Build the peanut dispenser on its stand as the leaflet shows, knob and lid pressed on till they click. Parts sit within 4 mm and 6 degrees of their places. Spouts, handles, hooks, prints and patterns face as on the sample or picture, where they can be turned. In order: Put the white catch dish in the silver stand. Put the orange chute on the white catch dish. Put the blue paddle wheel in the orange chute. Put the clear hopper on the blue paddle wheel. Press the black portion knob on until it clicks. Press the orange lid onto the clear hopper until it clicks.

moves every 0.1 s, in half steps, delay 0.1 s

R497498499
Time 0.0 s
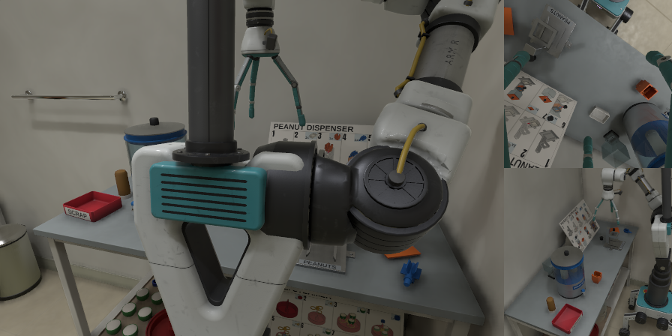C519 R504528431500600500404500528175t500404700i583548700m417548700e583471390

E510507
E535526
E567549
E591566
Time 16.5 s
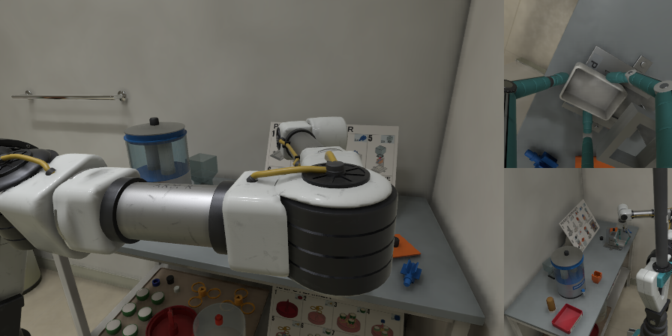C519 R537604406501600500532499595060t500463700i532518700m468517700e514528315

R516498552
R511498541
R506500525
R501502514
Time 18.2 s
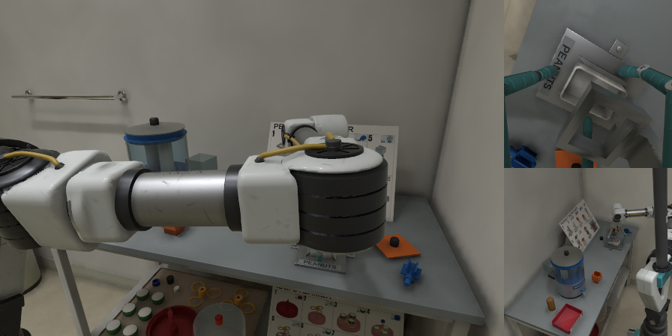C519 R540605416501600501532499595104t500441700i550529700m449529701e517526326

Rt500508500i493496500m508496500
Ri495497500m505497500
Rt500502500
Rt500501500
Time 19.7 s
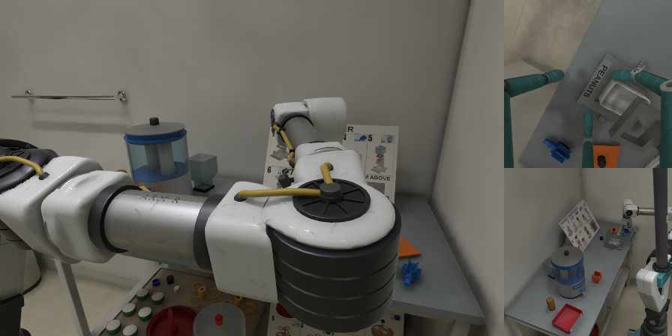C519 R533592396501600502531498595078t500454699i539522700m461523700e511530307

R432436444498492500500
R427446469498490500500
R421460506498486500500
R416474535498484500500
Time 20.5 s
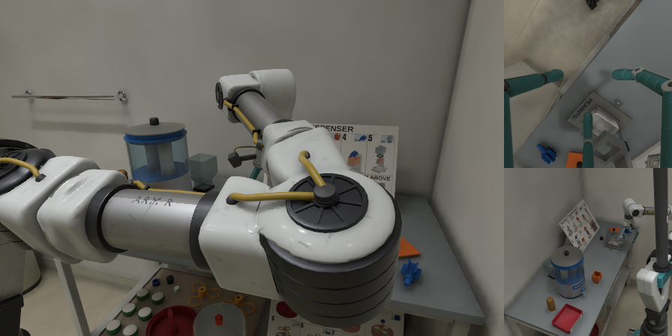C519 R507580398501600501515499599079t500454700i540523699m460523700e511528307

R410512602500474500500
R410512600500472500500
R405510595500470502500
R400508590502466502500e504436610
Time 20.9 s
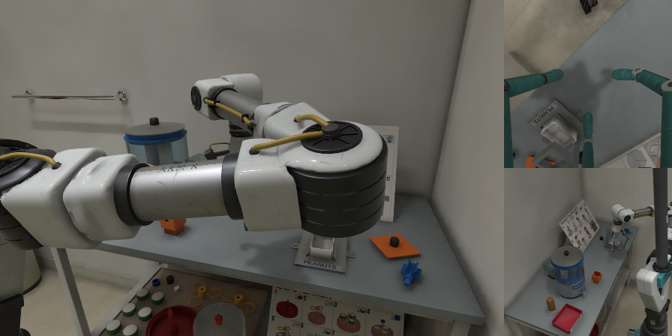C519 R492583416501600500499500600079t500454700i540523699m460523700e516522327

R393504582502462502500e498432607
R390498574502460500500e491438607
R382496566500456500500
R378494558500456502500
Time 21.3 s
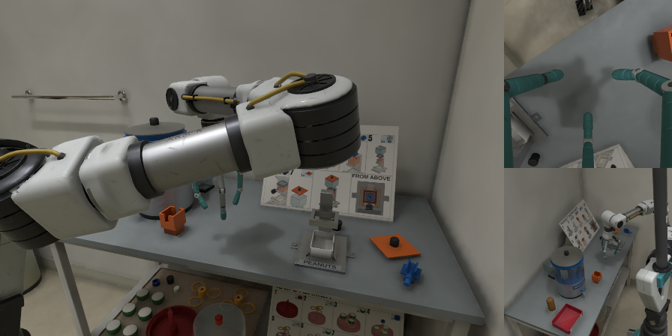C519 R473584430501600500477500597079t500454700i540523699m460523700e516511347

R375496555500456502500
R377500553500458502500e470482611
R383508555500466502500e464484611
R393514553500474502500
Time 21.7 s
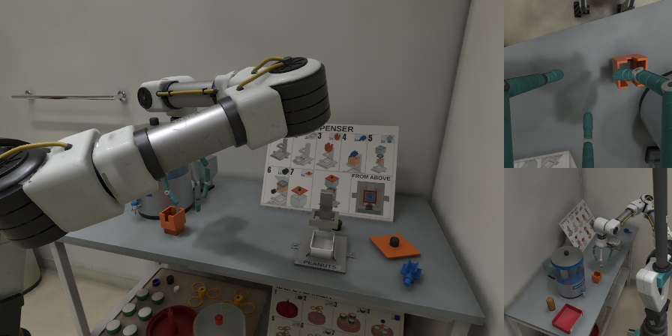C519 R453584440501600500453500588079t500454700i540523699m460523700e512506369

R414518544500484500500
R438516533500490500500
R463510519
hold
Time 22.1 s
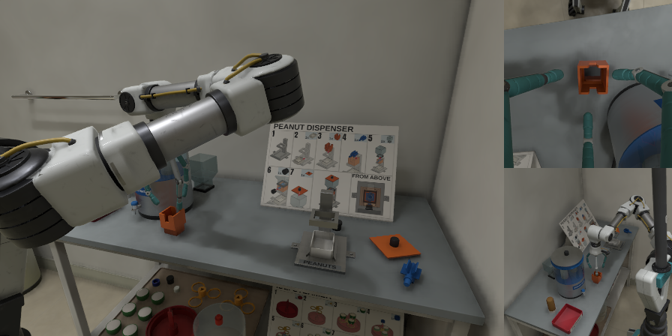C519 R439587448501600500444501583079t500454700i540523699m460523700e505505385

hold
R498498498
hold
hold
R495508497
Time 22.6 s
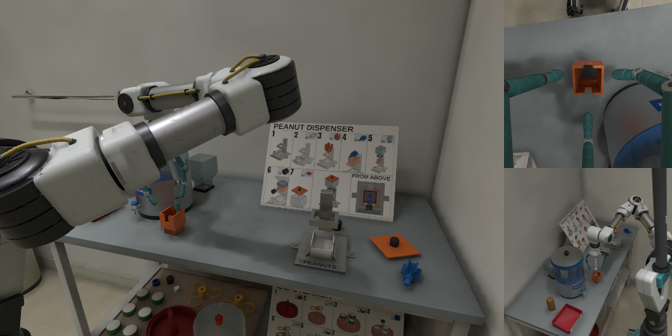C519 R438587448501600500444500583079t500454700i540523699m460523700e505505387

R494520493500498502500
R494540493
R497554497
R498562498502498500500e507534505
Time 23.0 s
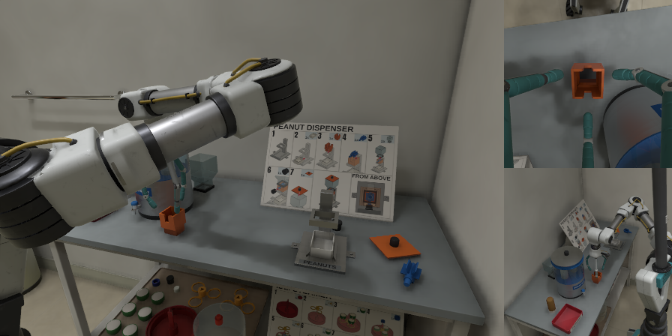C519 R437591448500600500443500582079t500454700i540523699m460523700e505507387

R496562499
R496546499
R498530498500500500500
hold
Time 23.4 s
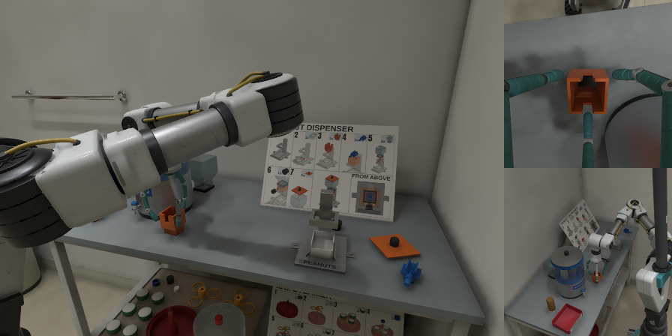C519 R437601447500600501442499582079t500454700i540523699m460523700e506513389

hold
hold
hold
Rt500510500i487493500m515491500
hold
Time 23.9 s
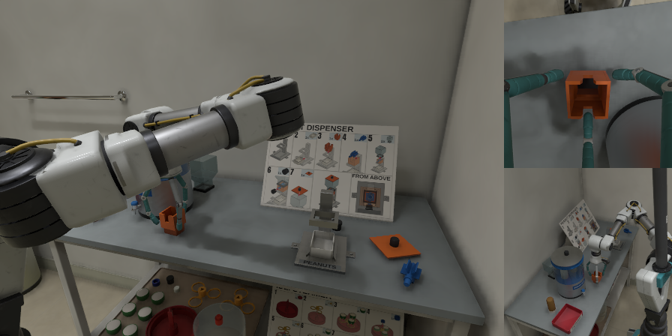C519 R437603448500600500443499582079t500454700i540523699m460523700e506514389

Rt500508500
hold
Rt500504500i495496500m505498499
Rt500506499i492495499m507497498
Rt500507499i490493498m509496497
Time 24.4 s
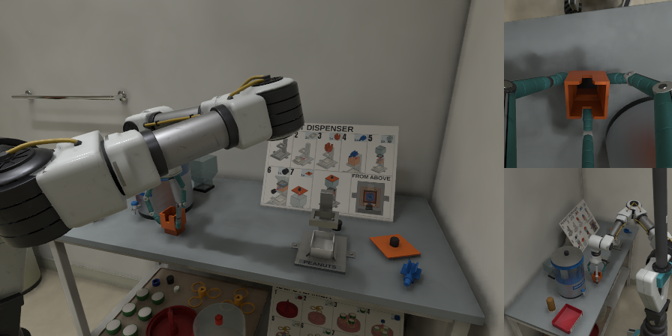C519 R437603448500600500443499582055t500463700i529517700m473516700e506514389

Rt500508499i489492497m510495497
Rt500509498i487491496m511494497
Rt500510498i485490495m512493497
hold
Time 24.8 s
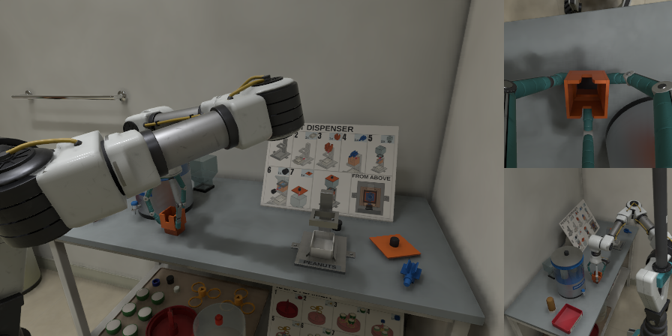C519 R437603448500600500443499582053t500464700i529516700m474515699e506514389

hold
R496484499
R498470498500502500500
R507460496500514500500
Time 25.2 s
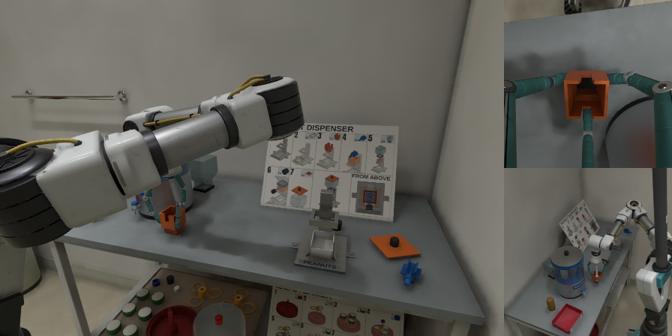C519 R437602448500600500443499582053t500463699i528516699m474515699e506514389

R523460491500532500500
R547460483500554500500
R572462473500570500500e527482422
R589462468500582500500e532484405
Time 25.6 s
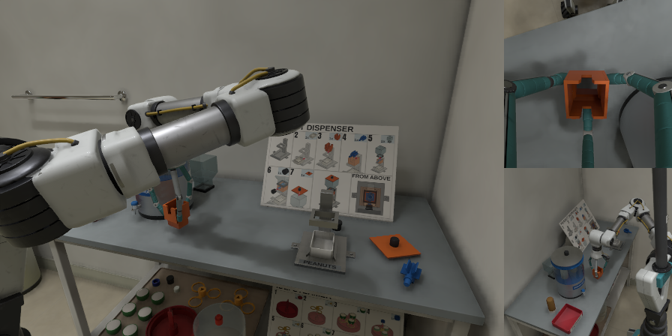C519 R443595446500600501461499592053t500463699i528516699m474515699e508510384

R598462463498586500500e530490399
R600460463498586500500e528496397
R602460461498586498500e525498400
R602460461500586498500e517500402
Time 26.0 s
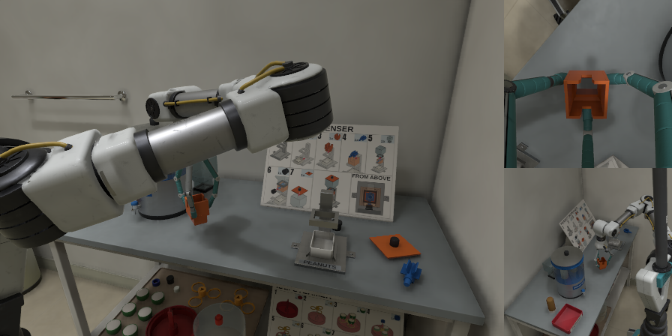C519 R460589440499600501511500599053t500463699i528516699m474515699e513508367

R600460461500586498500e513504405
R600460461500586498500e509504412
R600458461498586498500e506508419
R600458463498586498500e503506423
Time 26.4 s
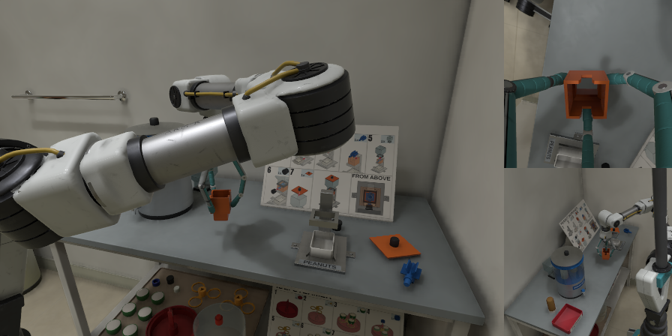C519 R478583433500600501559500581053t500463699i528516699m474515699e515508351

R598460461498588500500
R600462463500588498500
R601464465500588498500
R599466467500586498500
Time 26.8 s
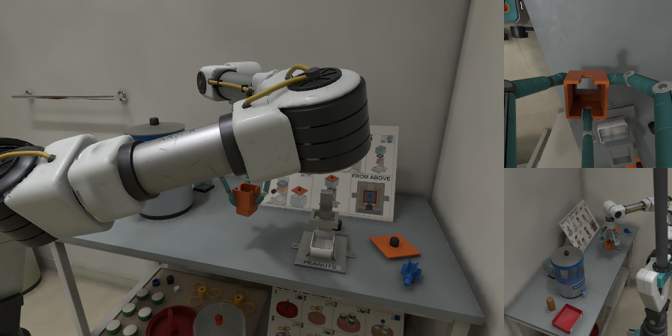C519 R496576427499600500592501540053t500463699i528516699m474515699e516509338

R600468469500588498500
R600472471500588498500e496506466
R601478473500588498500e496502474
R601484477500586498500
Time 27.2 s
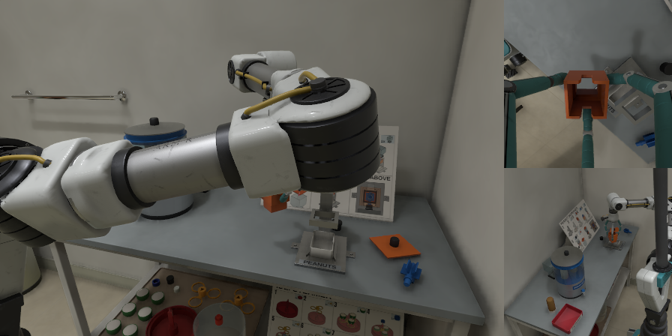C519 R514571421499600500599501489053t500463699i528516699m474515699e515511331

R603490483500586498500
R600500490500582498500
R595510495500574498500
R578514499500556498500
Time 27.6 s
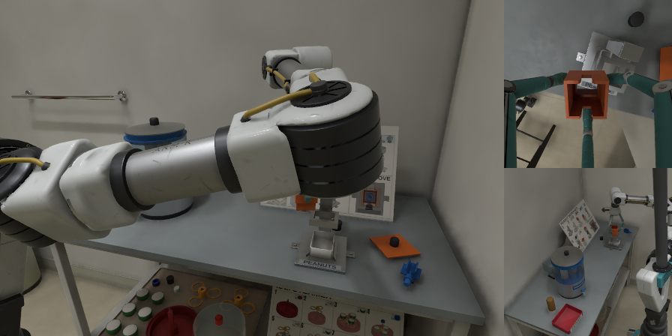C519 R532571419499600500581501442053t500463699i528516699m474515699e515512329

R558514501500538498500
R531508501500520498500
hold
hold
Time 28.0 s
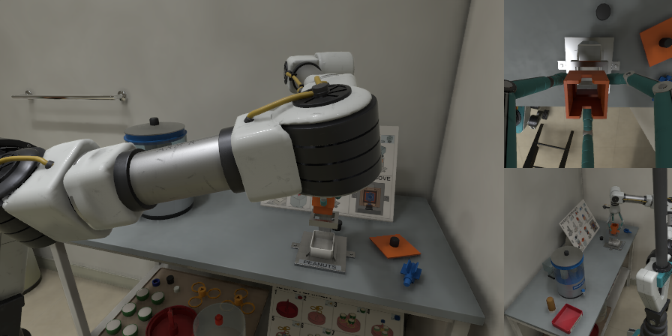C519 R541573419499600500566500425053t500463699i528516699m474515699e516513331

hold
hold
R498502500
R498506500
R498514500502500500500
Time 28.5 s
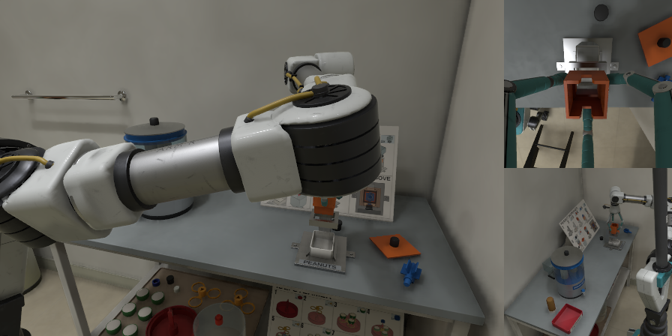C519 R542574419500600500566500425053t500463699i528516699m474515699e516513331

R498522498
R498528498e501510494
R498530498502498500500e501508494
R496528499
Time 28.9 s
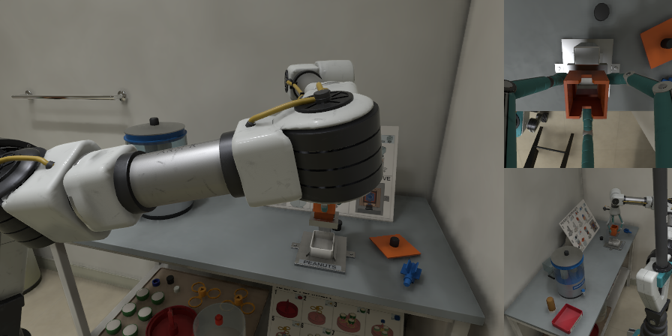C519 R542578419500600501566500425053t500463699i528516699m474515699e516514330

R496524499
R498516498
R498510500
hold
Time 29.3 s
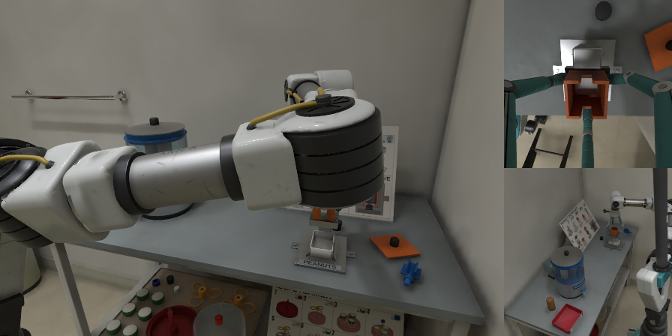C519 R542582419500600501567501426053t500463699i528516699m474515699e516515329

hold
hold
Rt500478500i519511501m481511501
Rt500474501i522513502m478513502
Rt500474500i522513501m478513501
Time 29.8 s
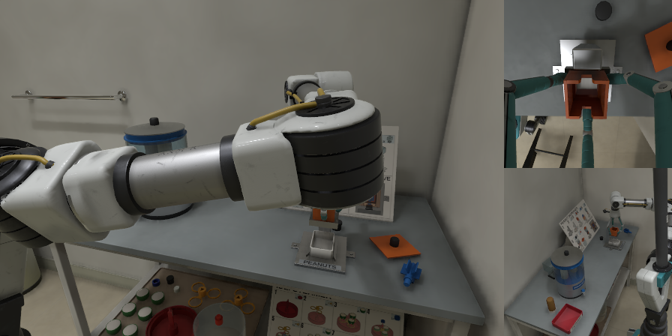C519 R542583419500600501567501426058t500460700i530517699m472516699e516516329

Rt500494499i512507498m487508498
Rt500504499i502501498m497502498
Rt500507500i497498499m501500499
Rt500505500m503498500
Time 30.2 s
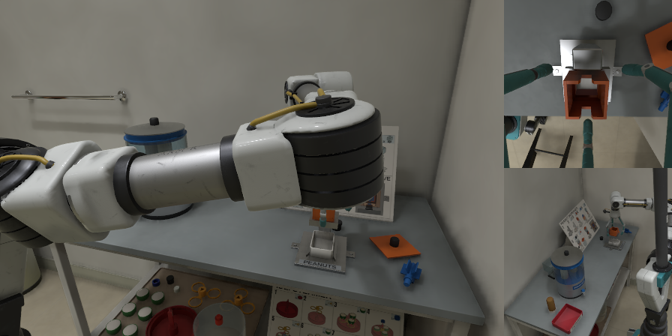C519 R542583419500600501567501426108t500439699i553530699m449530699e516516329

hold
hold
hold
R498480498t500503500i497498500m503499500
R498462498t500509500i492496500m508496500
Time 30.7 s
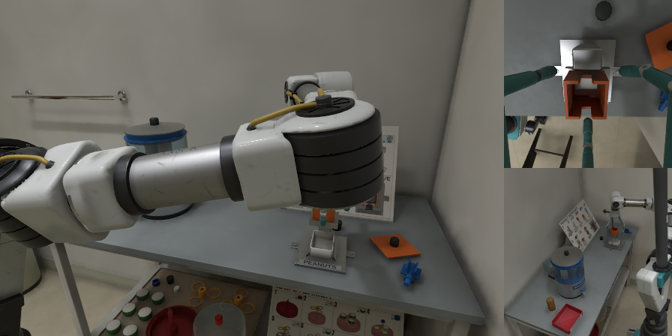C519 R542583419500600501567501426099t500444699i549528699m452528699e516516329

R496442499t500512500i489494500m511494500
R498434498t500512500i489494500m510494500
R508434492t500512500i490494500m510494500
R524442480498498498500t500512500i490494500m510494500
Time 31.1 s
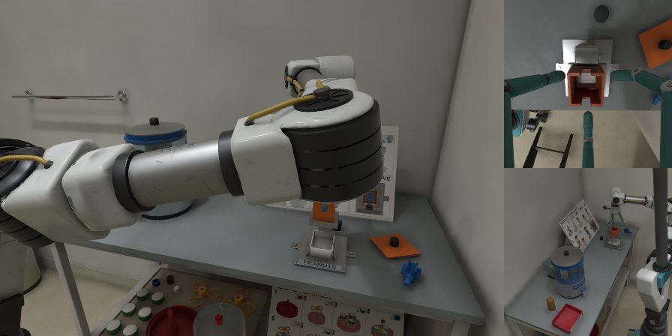C519 R542574419500600501567501426071t500459699i536521699m464521699e516514330

R552448459495494495500t500512500i490494500m510494500e498488498
R575456444492492494500t500512500i490494500m510494500e496492493
R590474436491490490500t500512500i490494500m510494500e498498492
R593498438489488488500t500512500i490494500m510494500e502508498
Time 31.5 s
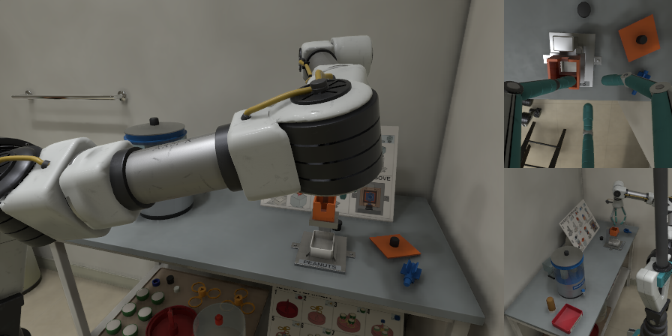C519 R552566412503600499569497428040t500475699i523514699m477514699e515512329

R589530447486486485500t500505500i492495500m508495500e504516501
R580558453483486481500t500503500i496498500m504498500e504520499
R569584460481488480500t500504499i496498499m504498499
R560600464481488480500t500513496i487492495m513492495
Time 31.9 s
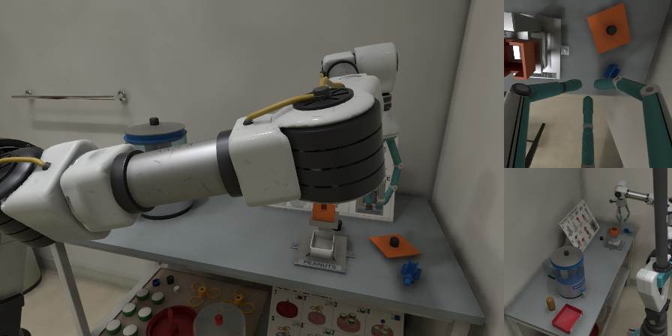C519 R568572402512599491574486434020t500484699i514508699m486508699e515513328

R554606465483490481500t500503499i496497499m504497499
R546602467486492485500t500495502i504502502m496502502
R537582473491494488500
R527560482494496493500
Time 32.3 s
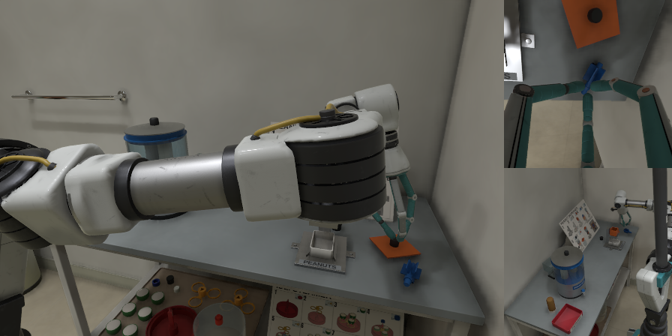C519 R578590396522596483575472440014t500486699i511506699m489506699e516519328

R514532491
hold
hold
hold
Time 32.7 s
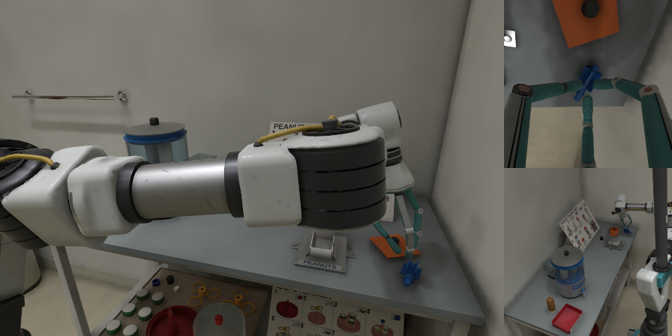C519 R582596394524595481575470442018t500485700i513507699m487507699e517522328

R498508498
R502518498500500498500
R505532495500498498500e501504504
R509538494
R506532492
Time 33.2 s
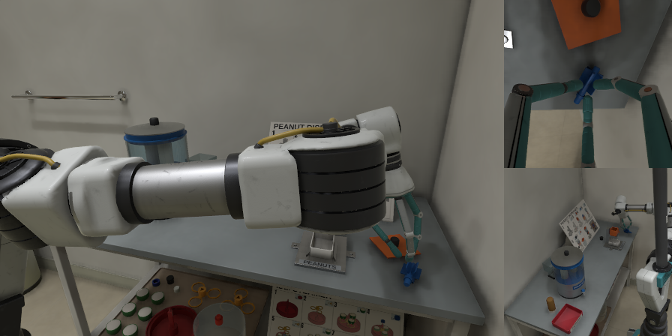C519 R582599394524595481575469442018t500485700i513507699m487507699e517523328

R503522495
hold
hold
R498498498
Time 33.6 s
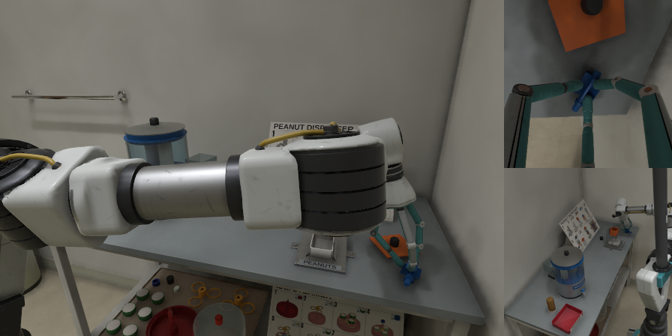C519 R584604393525595481576469443018t500485700i513507699m487507699e517523328

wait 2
Rt500505500i496498500m504498500
hold
Rt500505500i495498500m505498500
Rt500505500i495498500m505497500
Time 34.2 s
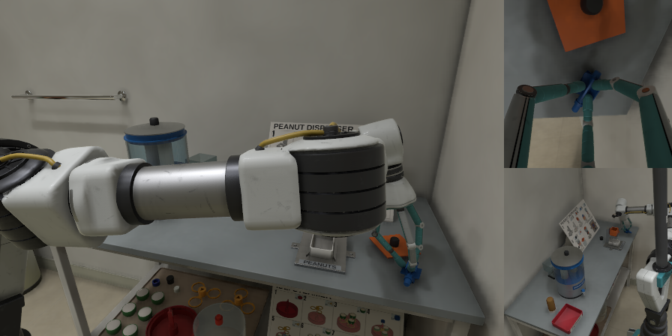C519 R584604393525595481576469443011t500489700i511506700m489506700e517523328

Rt500505500i495497500m505497500
Rt500501500i494497500m506497500
Ri493496499m507496499
Rt500503499i496497498m504497498
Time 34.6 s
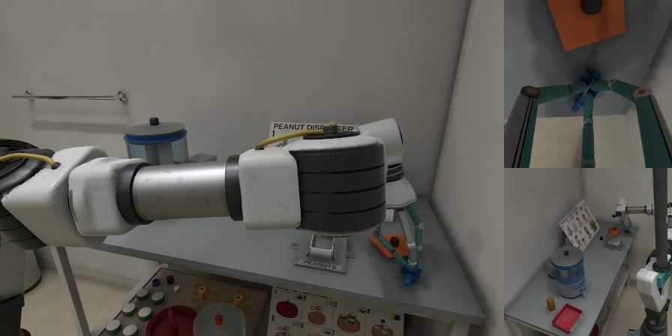C519 R584604393525595481576469443007t500492700i509505701m491505701e517523328

Rt500511496i488493494m512493494
Rt500518493i480488490m521488490
Rt500521491i475485487m525485487
hold
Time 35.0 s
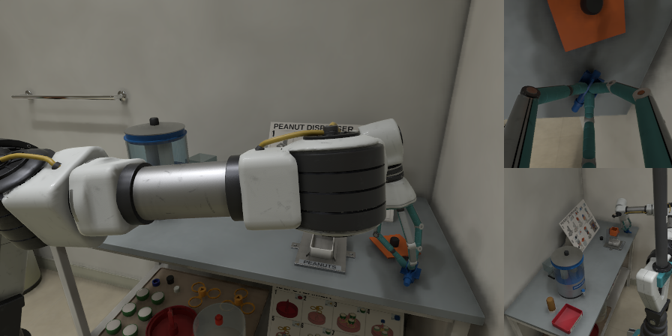C519 R584604393525595481576469443000t500494699i505505699m496505699e517523328

hold
hold
R498484500
R496466501
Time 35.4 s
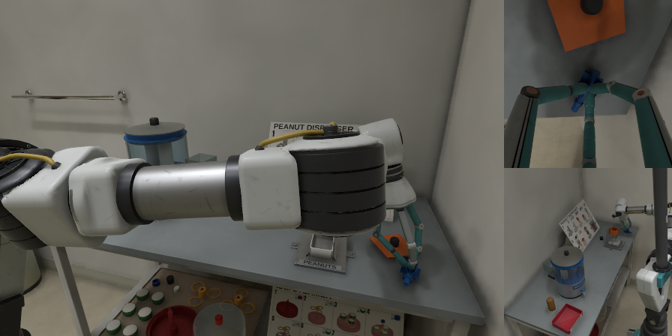C519 R584604393525595481576469443000t500494699i504505699m496505699e517523328

R489444505500498502500
R478426511501496504500
R462408521504492507500
R445394531505488511500e497468505
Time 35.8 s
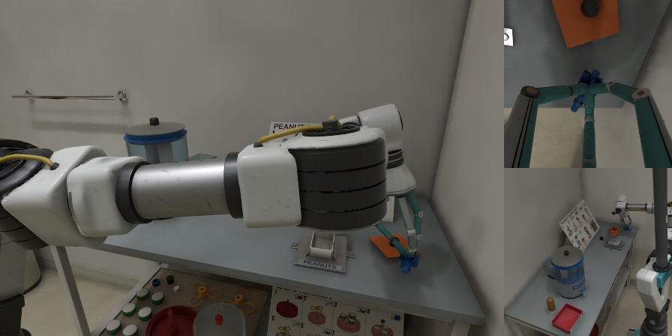C519 R582595394524595482577470444000t500494699i504505699m496505699e517522328

R435388537505486515500e494462512
R428388543506484517500e496460519
R423394548508482519500e496464519
R419402551508480519500e497468521
